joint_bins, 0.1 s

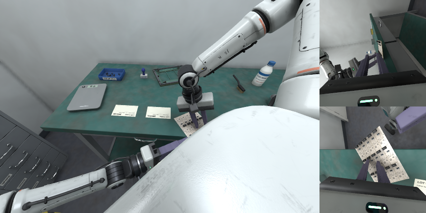R joints -32 127 4 131 -78 68 -77, 232 -391 24, -33 -23 -92, 76 51 -40, 28. L joints 69 6 -119 97 54 24 96, 216 -253 49, -29 -96 -4, 2 3 -100, 28. Torso joints 397. Camera 130 -52 466, 52 -45 -73, -65 -76 0

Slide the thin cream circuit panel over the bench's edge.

128 128 128 128 128 128 128 56 122 125 124 118 125 136 129 57 128
